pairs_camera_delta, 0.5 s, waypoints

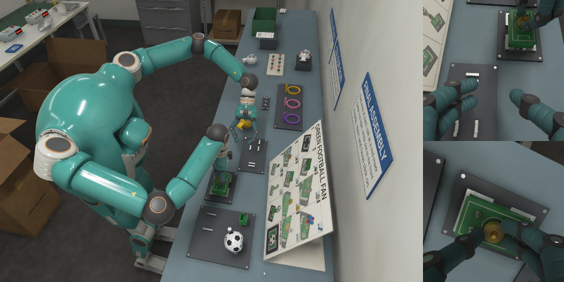R 35 140 1078, 6 69 72, -22 -69 69, 19, tips 0 -19 146, 12 16 146, -12 17 146. L 131 -4 1150, -8 98 20, -97 -12 19, 37, tips 0 28 145, 12 -26 147, -12 -27 147. Base. Camera 936, -6 -70 -72

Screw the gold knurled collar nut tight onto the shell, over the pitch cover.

R: position x=+1 y=+0 z=+1 rotation rx=-3.8 ry=-45.0 rz=-46.4 grip=+4 thumb thumb_x=+0 thumb_y=-1 thumb_z=+0 index index_x=+0 index_y=+3 index_z=+0 middle middle_x=+0 middle_y=+2 middle_z=+0 | L: position x=+0 y=+0 z=+0 rotation rx=+0.2 ry=+0.4 rz=+0.0 thumb thumb_x=+0 thumb_y=+0 thumb_z=+0 index index_x=+0 index_y=+1 index_z=+0 middle middle_x=+0 middle_y=+1 middle_z=+0 | base forward=+0 left=+1 turn_left=+0.0
